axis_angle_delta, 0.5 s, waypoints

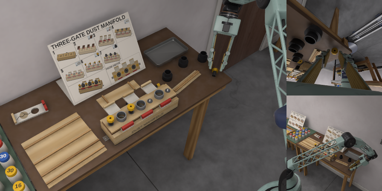R 703 -407 44, -37 52 -77, -82 -57 0, 41. Camera 69 573 1117, 50 -40 -77, -61 -79 1

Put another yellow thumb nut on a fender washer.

position: 0.0 0.0 -1.5; rotation: -0.69 -0.42 -0.59 0.8
